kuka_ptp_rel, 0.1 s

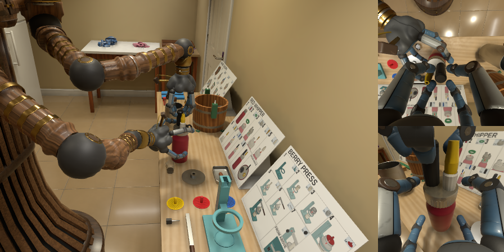R joints 27 71 -123 107 152 40 59, 670 175 128, 62 71 -32, 38 -64 -67, 140, tips 0 -80 179, 80 0 179, 0 80 179, -79 0 179. L joints -54 80 86 106 -81 -96 -88, 667 201 253, -1 0 -100, -80 60 0, 45, tips 0 32 179, 32 -1 179, -1 -32 179, -32 0 178. Torso joints 395. Base. Camera 725 -922 783, -1 88 -47, 100 4 6

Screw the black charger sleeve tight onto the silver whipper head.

R: PTP_REL {A1 0.85, A2 0.24, A3 -0.42, A4 1.34, A5 -0.04, A6 0.50, A7 -0.30}
R: GRIP(140.5)
L: PTP_REL {A1 0.09, A2 0.42, A3 -0.64, A4 -0.04, A5 -0.57, A6 -0.50, A7 -0.02}
L: GRIP(44.1)
